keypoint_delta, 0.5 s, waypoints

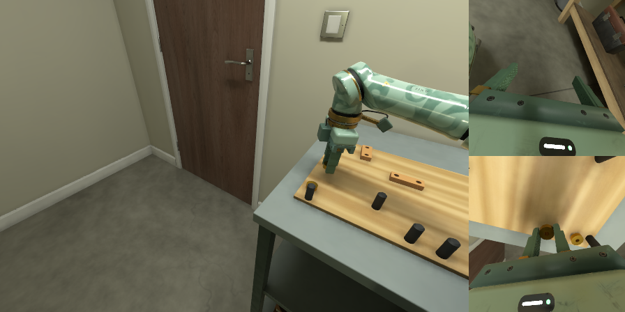R 251 339 453, 0 100 0, -14 0 -99, 26. L -285 853 -419, 29 51 -81, -82 -31 -48, 110. Base. Head -14 34. Camera 1236, 0 56 83, 100 0 0

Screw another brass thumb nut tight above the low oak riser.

R510375496495500475506500526 L500500500 B500500500
